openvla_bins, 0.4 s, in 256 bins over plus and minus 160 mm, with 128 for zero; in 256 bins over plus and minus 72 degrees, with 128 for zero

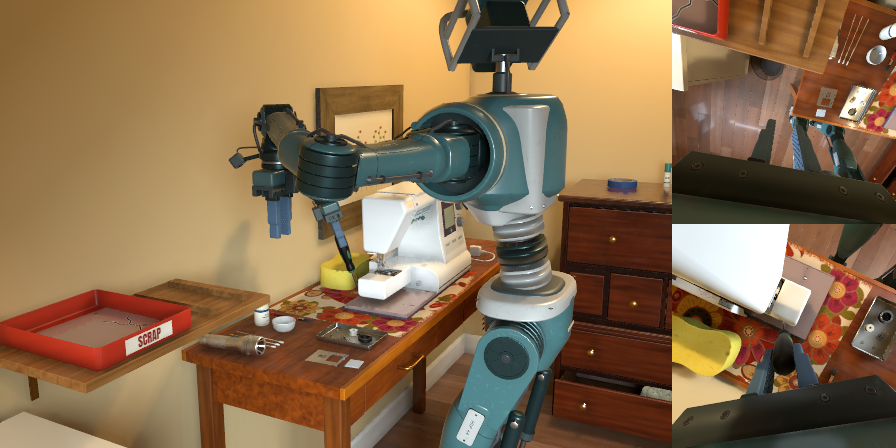R 15 47 1865, 34 92 22, 14 18 -97, 25. L -107 12 1318, 1 98 22, 48 -20 85, 24. Base. Camera 1382, -2 -98 -21

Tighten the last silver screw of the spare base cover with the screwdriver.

128 128 127 157 205 147 1 128 128 128 128 128 128 57 128 128 128
